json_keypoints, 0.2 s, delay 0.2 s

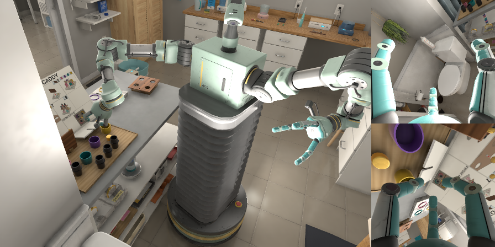R 481 -398 121, 12 -62 -78, 15 -76 63, 40, tips 0 -28 146, 24 14 147, -24 14 146. L 198 397 320, 85 -48 -21, -53 -80 -29, 142, tips 0 82 147, 71 -41 147, -71 -41 147. Base. Camera 939 545 897, -60 -50 -63, -66 75 5
{"right": {"points": [466.8, -323.7, 214.0, 476.4, -375.3, 102.1, 485.2, -420.9, 139.8], "thumb": [0.0, -27.9, 146.5], "index": [24.0, 14.1, 146.8], "middle": [-24.0, 14.3, 146.4]}, "left": {"points": [96.5, 455.5, 345.0, 155.8, 332.6, 296.6, 241.2, 462.2, 343.2], "thumb": [0.0, 82.0, 146.6], "index": [71.1, -41.1, 146.5], "middle": [-71.1, -41.0, 146.5]}, "base": [0.0, 0.0, 0.000]}

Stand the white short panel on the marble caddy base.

{"right": {"points": [467.7, -316.6, 177.8, 475.1, -376.4, 69.8, 486.9, -418.5, 110.4], "thumb": [0.0, -28.3, 146.4], "index": [24.0, 14.3, 146.7], "middle": [-23.6, 13.9, 146.6]}, "left": {"points": [96.0, 455.4, 345.0, 155.2, 332.5, 296.6, 240.6, 462.0, 343.5]}}
